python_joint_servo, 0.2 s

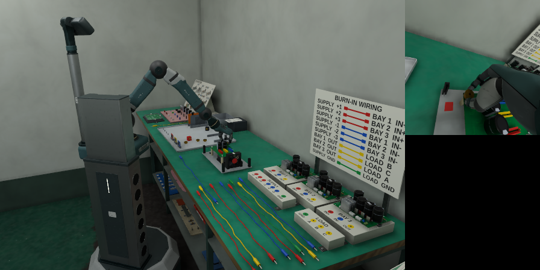R joints 64 31 111 -2 23, 338 -512 877, 24 3 -97, 13 -99 0, 8, tips 10 31 123, 18 62 125, 6 46 63. Torso joints 581. Base. Camera -1328 -917 1527, 90 30 -33, 31 -95 -3
arm.servo_j([1.120, 0.548, 1.943, -0.035, 0.401])
arm.gripper.move(0.008)
arm.move_thumb(0.010, 0.031, 0.123)
arm.move_index(0.018, 0.062, 0.125)
arm.move_middle(0.006, 0.046, 0.063)
torso.move(0.581)
base.move(0.000, 0.000, 0.000)

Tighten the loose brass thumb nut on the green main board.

arm.servo_j([1.125, 0.547, 1.945, -0.034, 0.398])
arm.gripper.move(0.000)
arm.move_thumb(0.023, 0.052, 0.116)
arm.move_index(0.019, 0.041, 0.117)
